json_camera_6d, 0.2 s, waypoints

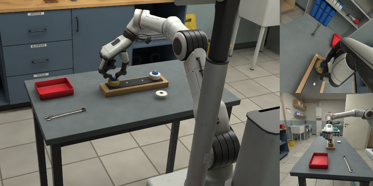R -122 -69 1596, -6 87 48, -92 14 -37, 4, tips 25 48 155, 26 83 156, 9 63 92, -14 59 81, -31 59 74. Camera 791, 6 -87 -49
{"arm": {"position": [-0.122, -0.069, 1.596], "rotation": [0.393, 0.466, -0.793, -0.918, 0.145, -0.370], "gripper": 0.004, "thumb": [0.025, 0.048, 0.155], "index": [0.026, 0.083, 0.156], "middle": [0.009, 0.063, 0.092], "ring": [-0.014, 0.059, 0.081], "little": [-0.031, 0.059, 0.074]}}

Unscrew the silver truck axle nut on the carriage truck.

{"arm": {"position": [-0.119, -0.069, 1.595], "rotation": [0.109, 0.487, -0.866, -0.993, 0.011, -0.119], "gripper": 0.003, "thumb": [0.025, 0.048, 0.155], "index": [0.026, 0.084, 0.156], "middle": [0.009, 0.061, 0.102], "ring": [-0.014, 0.058, 0.089], "little": [-0.031, 0.057, 0.080]}}
